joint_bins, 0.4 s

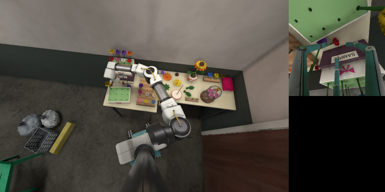R joints 80 6 -101 56 -112 77 -135, 661 9 99, 24 -22 -95, 96 22 19, 71, tips 0 -42 200, 36 21 200, -37 21 200. Torso joints 474. Base. Camera 33 -23 1173, 34 -12 -93, -34 -94 0

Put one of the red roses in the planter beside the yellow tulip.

125 127 128 123 129 126 127 104 128 128 128 128 128 128 128 128 128 128 128 128 128
